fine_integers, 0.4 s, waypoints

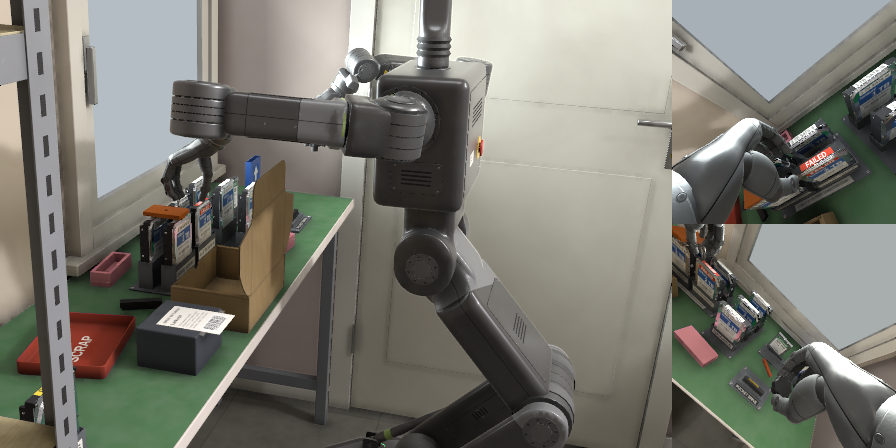R 346 -346 991, 0 0 -100, 97 24 0, 26, tips 15 28 124, 21 68 125, 4 69 126, -13 64 122, -27 66 110. L 500 44 938, 0 0 -100, -100 -7 0, 34, tips 15 -21 124, 21 -69 125, 4 -70 125, -12 -70 122, -28 -72 109. Base. Camera -247 1502 1452, 26 -91 -33, -96 -29 5
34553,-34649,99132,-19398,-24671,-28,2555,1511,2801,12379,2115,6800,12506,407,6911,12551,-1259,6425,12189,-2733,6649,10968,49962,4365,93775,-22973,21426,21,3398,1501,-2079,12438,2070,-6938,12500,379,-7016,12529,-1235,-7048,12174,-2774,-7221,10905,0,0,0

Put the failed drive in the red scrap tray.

34534,-34636,99140,-19396,-24676,-30,1065,1722,4617,11861,2079,5654,12179,507,6211,12251,-1261,6466,12190,-2724,6680,10965,49418,248,93398,-22966,21439,-6,2838,1490,-2462,12466,2073,-6894,12505,428,-6883,12464,-1237,-7008,12175,-2769,-7200,10924,-13,-1,-2
